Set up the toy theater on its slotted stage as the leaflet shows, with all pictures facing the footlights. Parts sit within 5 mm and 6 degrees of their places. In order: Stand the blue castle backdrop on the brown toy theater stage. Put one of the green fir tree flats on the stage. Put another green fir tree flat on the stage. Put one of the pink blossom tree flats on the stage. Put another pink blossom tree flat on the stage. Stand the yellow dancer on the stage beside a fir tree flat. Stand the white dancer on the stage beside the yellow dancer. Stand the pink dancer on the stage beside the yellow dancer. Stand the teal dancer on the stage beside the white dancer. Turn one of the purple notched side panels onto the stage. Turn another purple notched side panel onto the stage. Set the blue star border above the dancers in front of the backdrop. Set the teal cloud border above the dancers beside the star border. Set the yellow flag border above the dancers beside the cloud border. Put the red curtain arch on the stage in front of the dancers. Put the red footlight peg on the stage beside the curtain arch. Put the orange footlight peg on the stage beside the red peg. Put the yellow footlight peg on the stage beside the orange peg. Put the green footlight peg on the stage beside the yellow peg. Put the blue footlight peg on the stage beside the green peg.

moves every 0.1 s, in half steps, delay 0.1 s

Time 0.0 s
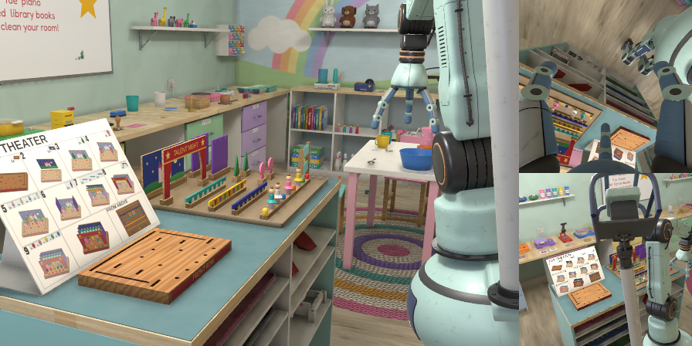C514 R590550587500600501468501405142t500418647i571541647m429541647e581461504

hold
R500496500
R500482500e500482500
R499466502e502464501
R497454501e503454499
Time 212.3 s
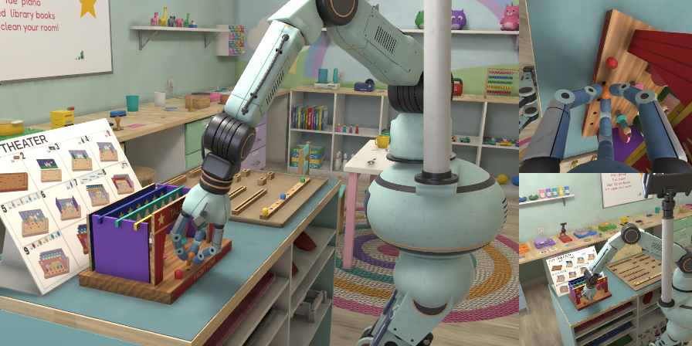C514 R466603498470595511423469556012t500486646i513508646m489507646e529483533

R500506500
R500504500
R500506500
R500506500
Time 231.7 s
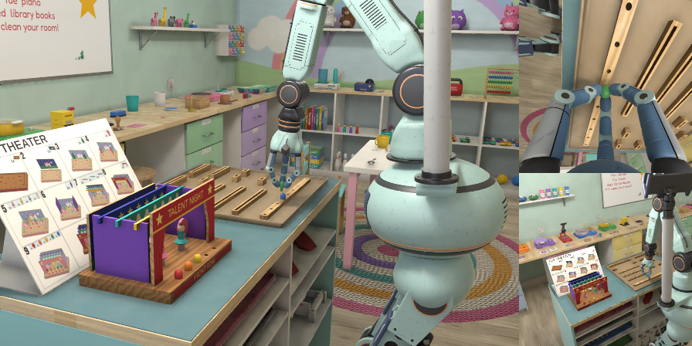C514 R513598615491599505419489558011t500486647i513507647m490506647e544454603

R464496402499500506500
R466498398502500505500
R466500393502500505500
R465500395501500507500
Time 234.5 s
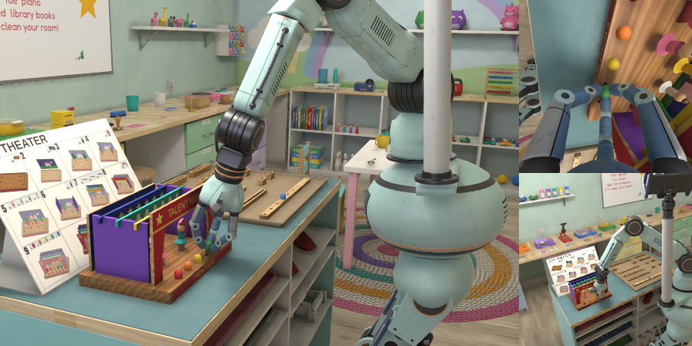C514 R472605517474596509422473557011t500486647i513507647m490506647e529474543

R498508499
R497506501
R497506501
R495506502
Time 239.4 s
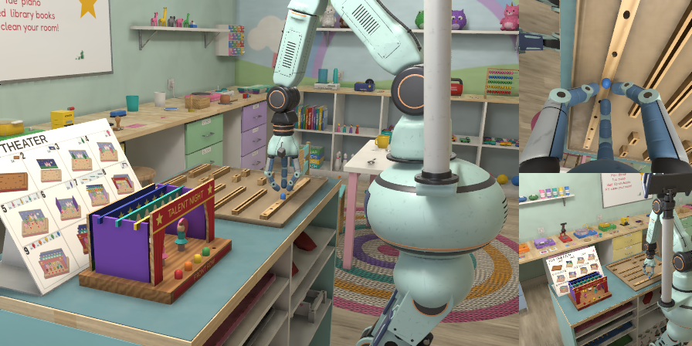C514 R516604627503600499419502559022t500481647i517509647m483509647e540460612

R501528498
R500530500
R500522500
R500512500
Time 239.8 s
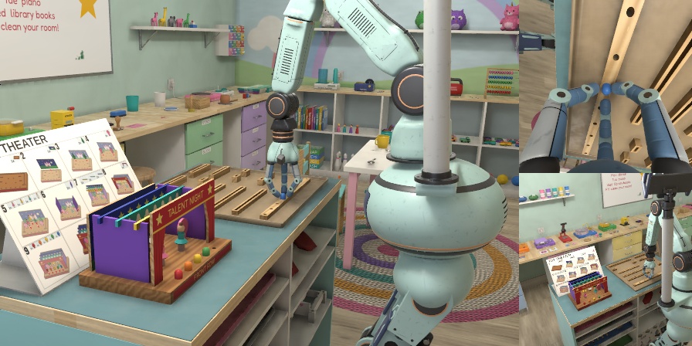C514 R516609627504600500419503559022t500481647i517509647m483509647e536463613

hold
hold
Rt500505500i495497500m504498500
hold
Rt500506500i495497500m504498500
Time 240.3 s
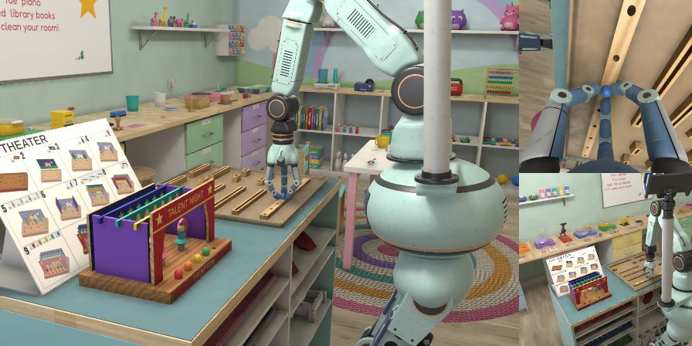C514 R516610627503600500419503559017t500484647i515508647m485509647e535464614

Rt500501500i499500500m504497500
Ri500500499m504497500
R500502500m505497500
Rt500505498i495497498m503499498
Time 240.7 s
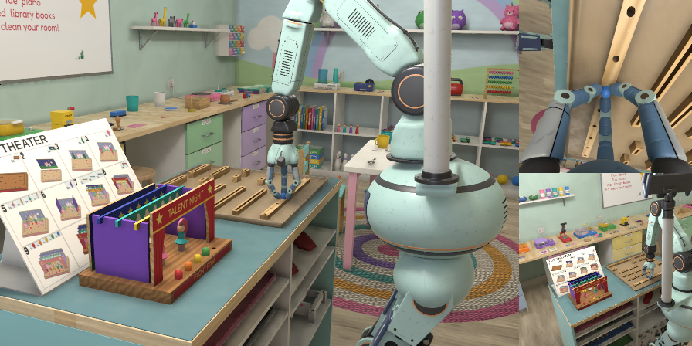C514 R516610627503600500419503559013t500485647i514508647m489506647e536464614

Rt500508497i491495497m505498497
Rt500507497i492495497m504498497
hold
R500498500t500505498i494495497m505497497
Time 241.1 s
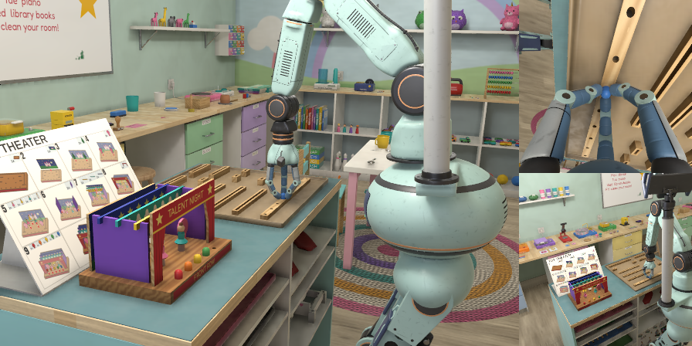C514 R516610627503600500419503559011t500486647i512508647m489506647e535464614

R500486500501500503500
R499472497
R496456485501500503500i493495496
R489448469t500506497
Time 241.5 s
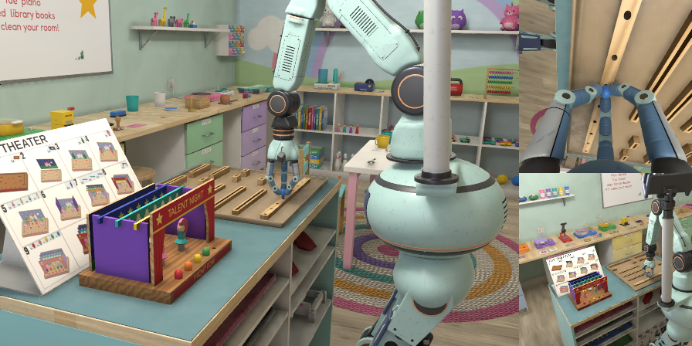C514 R515606626502600500419501559011t500486647i513508647m489506646e538462612

R481456444501498503500
R472468418502498505500m506497497
R467482405501500507500
R466490402501500507500i493494496
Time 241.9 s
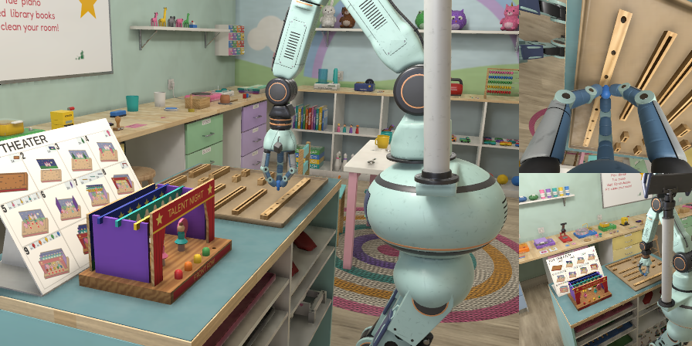C514 R510597612498600502419498558011t500486647i512508647m489506646e542454602

R467494401501500507500i492494496m507496496
R467496401502500510500
R467498401502500510500
R467498401500500509500
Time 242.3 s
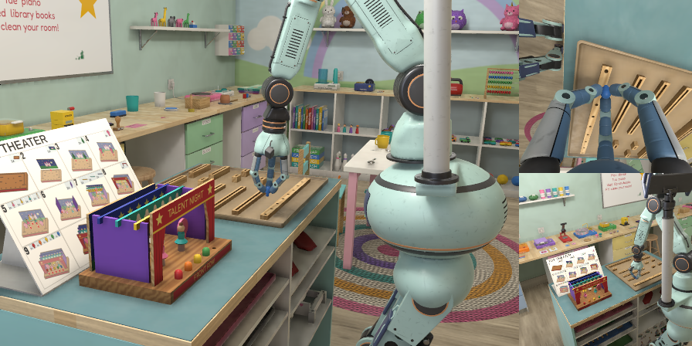C514 R503595590492600504419491558011t500486647i512508647m489506646e541453589

R465496400502500510500
R467496401502500510500
R468496399502500510500
R467496401502500510500
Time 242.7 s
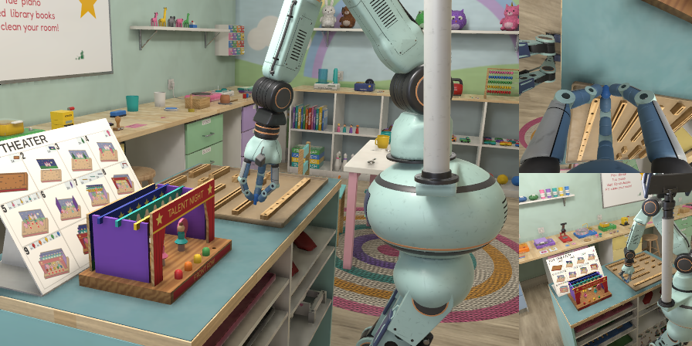C514 R495594568486599506420485558011t500486647i512508647m489506646e540454576

R466496402500500509500
R465496400500500509500
R465498400500500509500
R464498403500500509500
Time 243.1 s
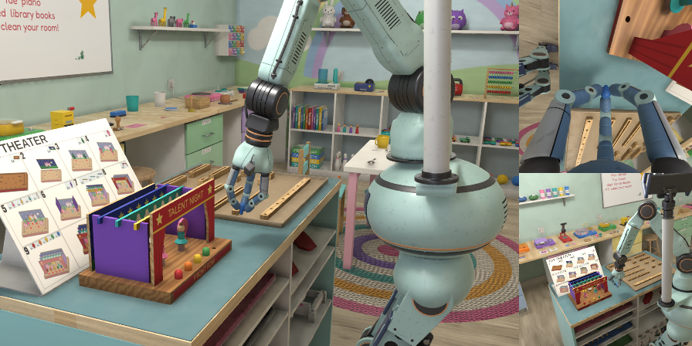C514 R488593546479597508421478557011t500486647i512508647m489506646e539456564

R464506412501498507500
R465516426502498505500
R467530451500500504500
R471538472
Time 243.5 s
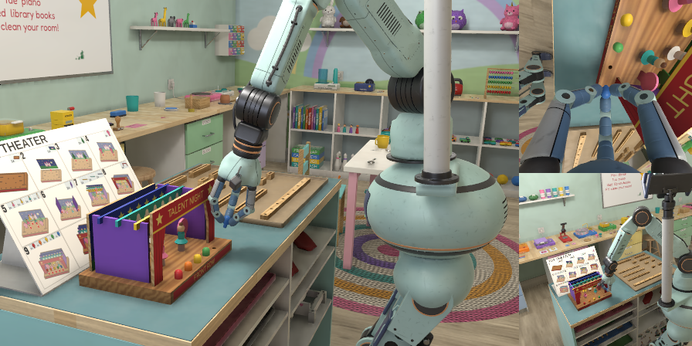C514 R480596528475596510422474556011t500486647i512508647m489506646e536462552

R478536490
R487528501
R494514504
hold
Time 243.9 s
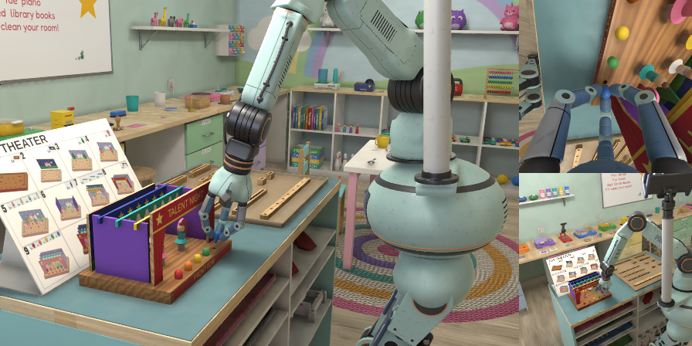C514 R476603526474596509422474557011t500486647i512508647m489506646e531469548

hold
R500500500
hold
R499504497
R499508497
R499510497
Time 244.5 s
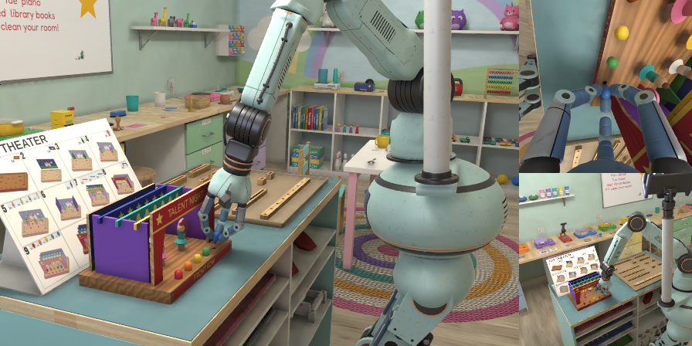C514 R476603526474596509422474557011t500486647i512508647m489506646e530470548

R500508500
R500506500
R500506500
R500506500
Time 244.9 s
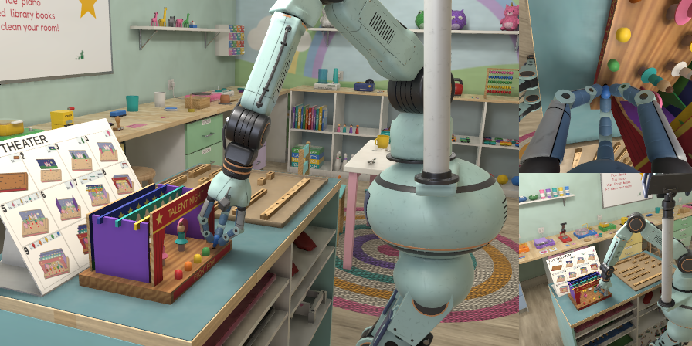C514 R476605526474596509422474557011t500486647i512508647m489506646e529471548

R500506500
R497506501
R497506503i492493496m506497497
R495506502
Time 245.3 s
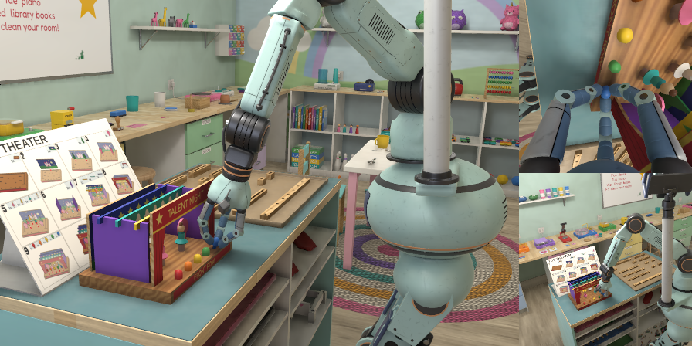C514 R476606526474596509422474557011t500486647i512508647m489506646e529472547

R494506504
hold
R497502501
Ri491496496m506496497
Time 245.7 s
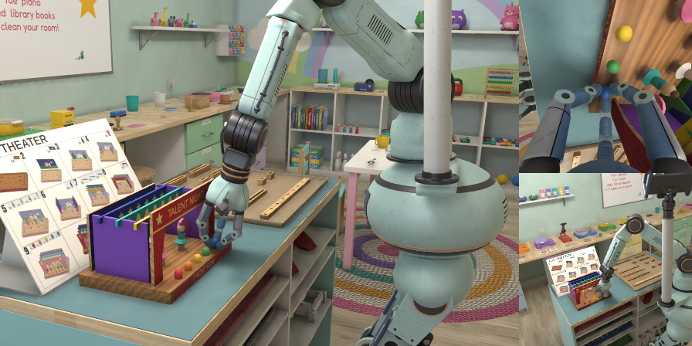C514 R475607526474596509422474557011t500486647i513506647m489506646e528473548

hold
Rt500505498i493497496m505497497
Rt500502499i498499499m502499499
Rt500499500i502500500m499501500
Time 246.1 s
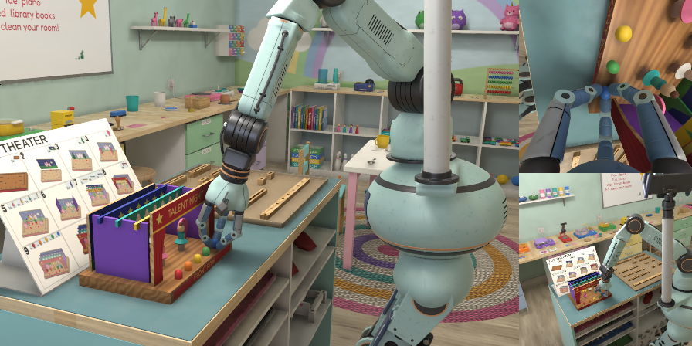C514 R475607526474596509422474557011t500486647i512506647m489506646e528473548

Rt500497500i503501500m498502500
Rt500495500i504502500m496502500
hold
Rt500496501
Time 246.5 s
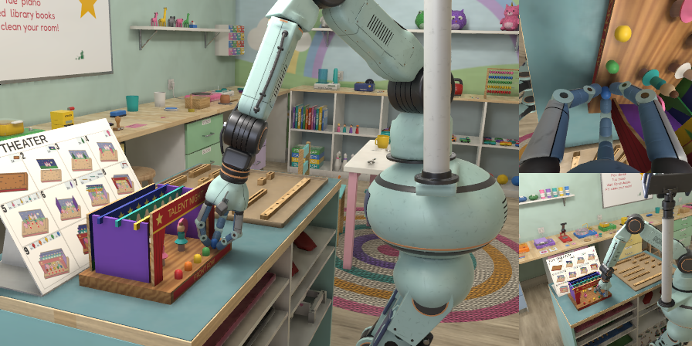C514 R474607526474596509422474557016t500484646i515507647m487508647e528473548

Rt500497501
R500500500t500497501
R503492499t500496501
R508484497
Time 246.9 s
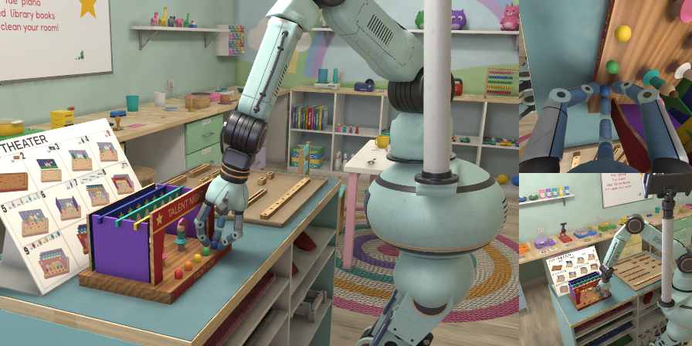C514 R475607526474596509422474557022t500480647i517509647m484509647e528473548

R513470495t500501500
R518458493i500501499
R521450492t500502499
R523448493502500501500i499501500
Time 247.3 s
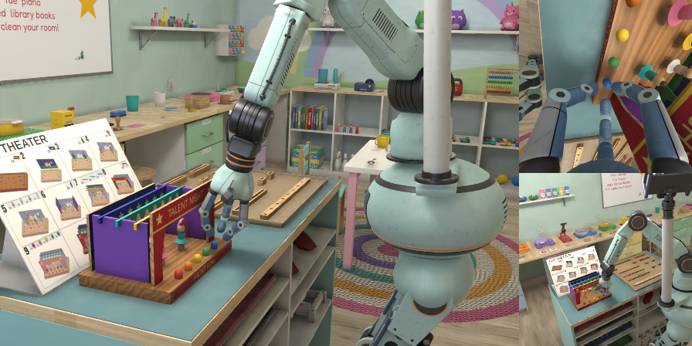C514 R478600525474596509422474557022t500480647i517509647m484509647e532468548

R518454493
R516464494
R508480497
R503494499
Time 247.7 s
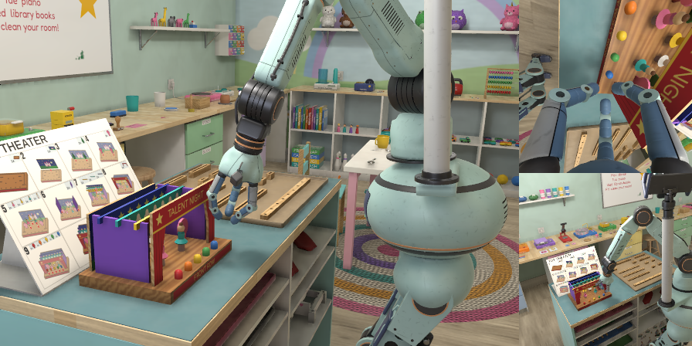C514 R482590524473596510422473556022t500481646i517510647m484509647e538461550

hold
hold
R505488498497500497500t500489500i510506499m489506499
R511474494495500491500t500477500i520512499m479512499
R523458493494500484500t500472501i528516500m472516500
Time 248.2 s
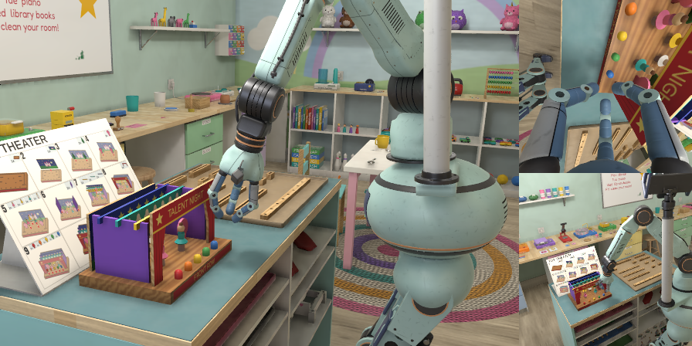C514 R482589523474596509422474557026t500478646i518511647m482510647e540460551

R532446488493500482500t500477500
R539434484492500479500
R542430483491500476500
R536440487493500477500
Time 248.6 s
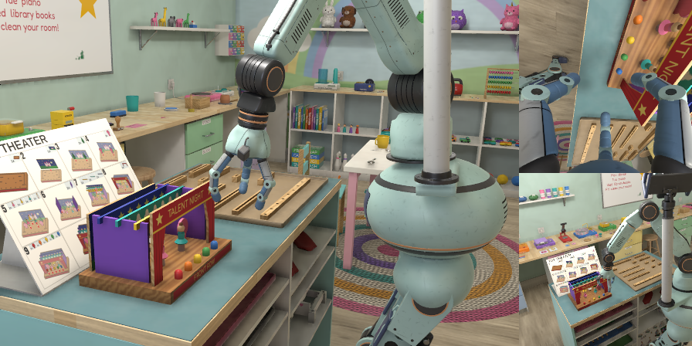C514 R489578521487599504419487558086t500449647i544526647m456525647e546454555

R528452490495500482500m499501500
R514474493498500490500
R505492498
R500500500
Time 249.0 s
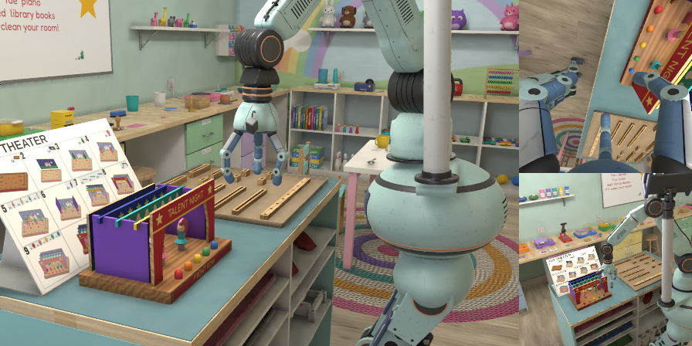C514 R496567518499600499418499558089t500447647i546527647m454526647e550450559

hold
hold
hold
hold
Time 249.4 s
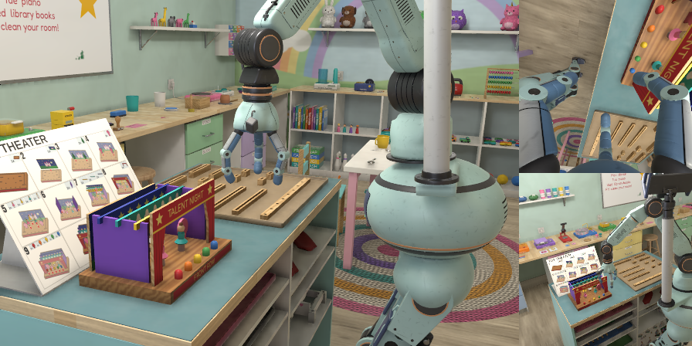C514 R496567518499600499418500558089t500447647i546527647m454526647e550450559

hold
hold
hold
hold
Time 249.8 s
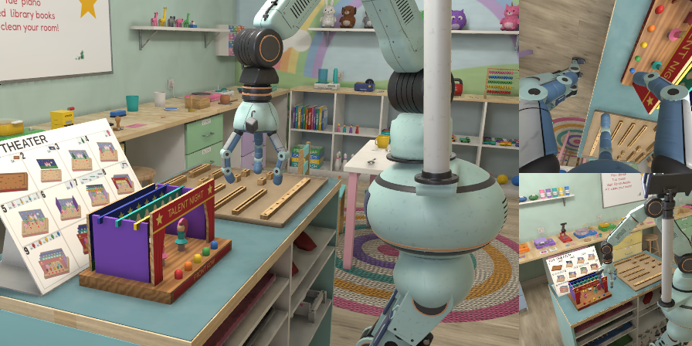C514 R496567518499600500418500558089t500447647i546527647m454526647e550450559

done
